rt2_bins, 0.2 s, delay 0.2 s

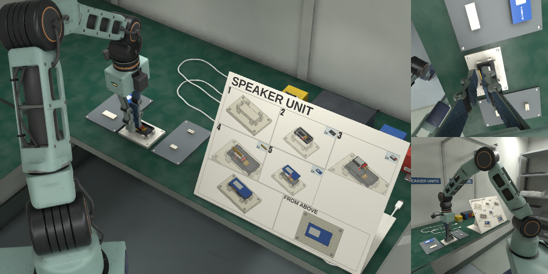R 493 -112 45, 0 0 -100, 77 -63 0, 11. Base. Camera -817 -243 1179, 74 -3 -67, -6 -100 -2

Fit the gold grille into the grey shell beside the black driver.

0 154 131 135 128 128 128 170 128 128 128
